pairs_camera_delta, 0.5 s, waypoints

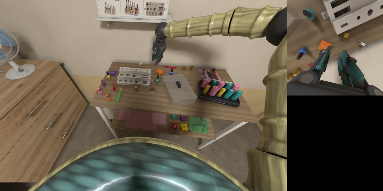R 103 -285 817, -3 39 92, -68 -68 27, 29. Camera 581, 0 -64 -77

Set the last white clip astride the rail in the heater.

position x=-124 y=-30 z=+54 rotation rx=+5.6 ry=+3.0 rz=+8.2
